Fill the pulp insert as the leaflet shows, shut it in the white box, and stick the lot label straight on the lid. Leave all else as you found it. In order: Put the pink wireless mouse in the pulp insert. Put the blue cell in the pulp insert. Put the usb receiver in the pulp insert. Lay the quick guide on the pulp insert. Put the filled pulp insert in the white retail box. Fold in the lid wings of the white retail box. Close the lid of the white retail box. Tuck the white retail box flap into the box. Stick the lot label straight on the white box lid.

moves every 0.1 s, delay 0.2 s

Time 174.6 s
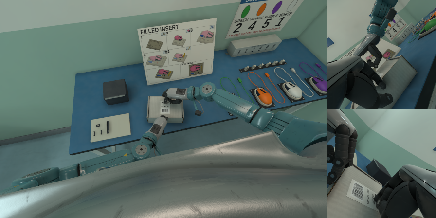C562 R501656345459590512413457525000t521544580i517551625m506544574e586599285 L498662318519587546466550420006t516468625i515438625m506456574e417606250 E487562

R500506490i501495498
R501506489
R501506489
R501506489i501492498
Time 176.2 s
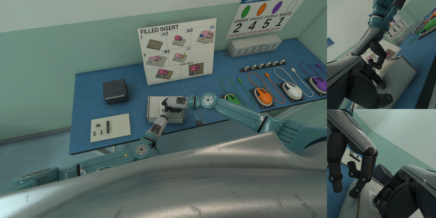C562 R500656334459590512413457525000t521544580i518545624m506544574e591598279 L498662318519587546466550420006t516468625i515438625m506456574e417606250 E487562

R501505492i500497499
R501498493i500498499e507495502 L499499498
R503489496i500498499 L497496495
R509478501i500498499 L492489493
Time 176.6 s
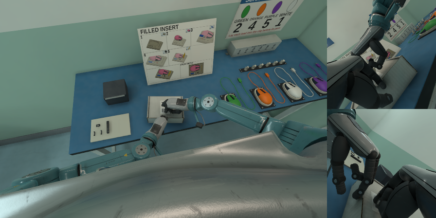C562 R501656332459591512413458525000t521544580i518545624m506544574e593598279 L498662318519587546466550420006t516468625i515438625m506456574e417606250 E487562

R517472502i500501500 L487481493
R528469504 L477471497e470487500
R535468504 L468465502e462481503
R538468503i500502501 L463465507e460478502
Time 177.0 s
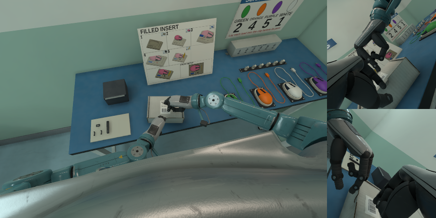C562 R505648331460591512413458525000t521544580i518544623m506544574e599593280 L495657315519587546466550420006t516468625i515438625m506456574e412605249 E487562

R538472502 L462469510e463476501
R534479502 L465473511e468476501
R527486501i499502501 L471479510e474479500
R515493501 L483488506
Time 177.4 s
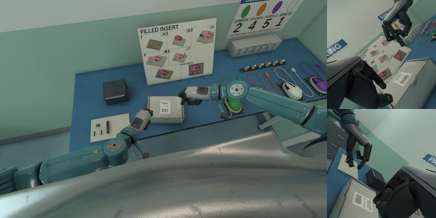C562 R522634333460591512413458525000t521544580i518546624m506544574e614579277 L478641318519587546466550420006t516468625i515438625m506456574e393594250 E487562

L494496502
hold
R500500500
hold
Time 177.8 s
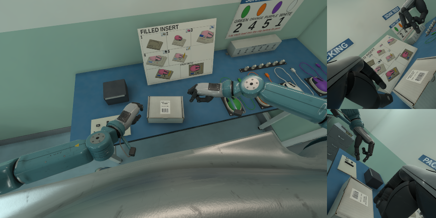C562 R528631333460591511413458524000t521544580i517546624m506544574e616576275 L472637320519587546466550420006t516468625i515438625m506456574e389590250 E487562

hold
hold
hold
hold
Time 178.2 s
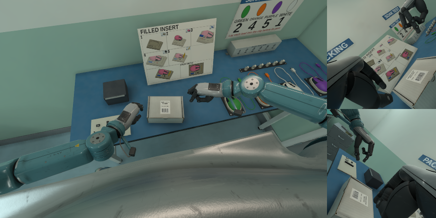C562 R528631333460591511413458525000t521544580i517546624m506544574e616576275 L472637320519587546466550420006t516468625i515438625m506456574e389591250 E487562

hold
hold
hold
hold
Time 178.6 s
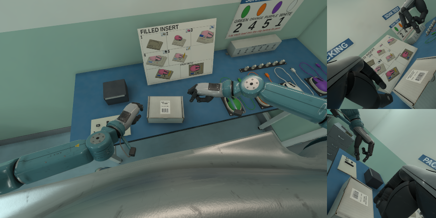C562 R528631333460591511413458525000t521544580i517546624m506544574e616576275 L472637320519587546466550420006t516468625i515438625m506456574e389591250 E487562

done
